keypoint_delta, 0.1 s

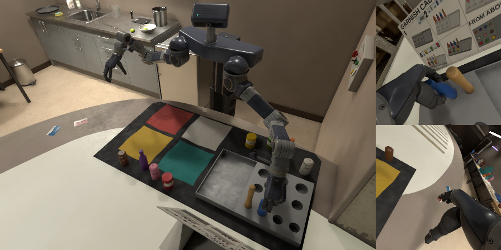R -466 729 1271, 0 100 0, -69 0 -72, 96, tips 15 -12 123, 21 106 124, 4 106 125, -13 107 122, -28 104 102. L 277 871 485, -1 100 1, 30 -1 95, 30, tips 15 -22 124, 24 -68 126, 7 -67 125, -10 -43 55, -22 -42 51. Base. Camera 989, -3 67 74, 100 4 0

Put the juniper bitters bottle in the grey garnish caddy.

R500500500 L500505501496500486505500514t502480495i498512497m500509497r500501500l500500500 B500500500
